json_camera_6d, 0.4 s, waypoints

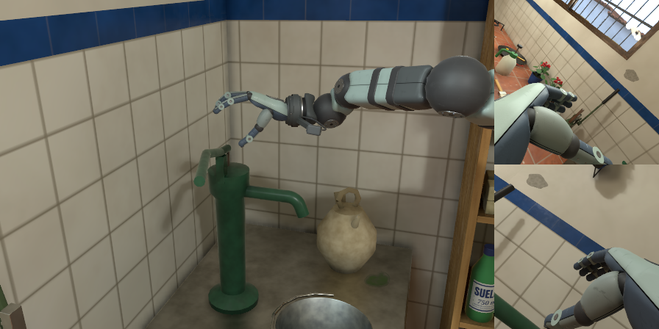R -32 -77 947, -80 59 9, -60 -78 -17, 69, tips 13 -2 105, 18 80 105, 3 80 105, -10 81 102. L 364 -34 421, -67 -28 69, 74 -34 58, 81, tips 13 10 103, 18 -89 104, 3 -89 105, -11 -90 102. Camera 939, -2 -93 -36
{"right": {"position": [-0.032, -0.077, 0.947], "rotation": [0.029, 0.186, -0.982, -0.600, -0.782, -0.166], "gripper": 0.069, "thumb": [0.013, -0.002, 0.105], "index": [0.018, 0.080, 0.105], "middle": [0.003, 0.080, 0.105], "ring": [-0.010, 0.081, 0.102]}, "left": {"position": [0.364, -0.034, 0.421], "rotation": [-0.071, -0.899, -0.432, 0.739, -0.338, 0.583], "gripper": 0.081, "thumb": [0.013, 0.010, 0.103], "index": [0.018, -0.089, 0.104], "middle": [0.003, -0.089, 0.105], "ring": [-0.011, -0.090, 0.102]}}

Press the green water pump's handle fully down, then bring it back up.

{"right": {"position": [-0.033, -0.073, 0.948], "rotation": [0.048, 0.224, -0.973, -0.596, -0.776, -0.208], "gripper": 0.070, "thumb": [0.013, -0.002, 0.104], "index": [0.018, 0.081, 0.105], "middle": [0.003, 0.080, 0.105], "ring": [-0.010, 0.082, 0.102]}, "left": {"position": [0.364, -0.034, 0.421], "rotation": [-0.069, -0.899, -0.432, 0.739, -0.337, 0.583], "gripper": 0.081, "thumb": [0.013, 0.010, 0.103], "index": [0.018, -0.089, 0.104], "middle": [0.003, -0.089, 0.105], "ring": [-0.011, -0.090, 0.102]}}
